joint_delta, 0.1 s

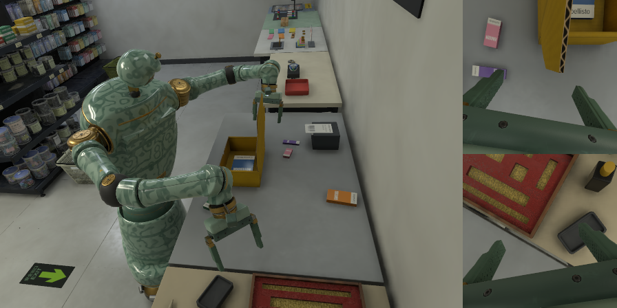R joints 107 26 -75 53 -151 104 18, 763 -289 128, 39 -18 -90, -43 -90 -1, 110. L joints 85 78 -52 103 -115 118 -93, 488 392 120, 6 -32 -95, -98 -17 0, 103. Torso joints 174. Base. Camera 1075 -704 805, -49 66 -57, 84 54 -9

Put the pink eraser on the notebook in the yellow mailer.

R500500500499500500499500 L570401460361412570413500
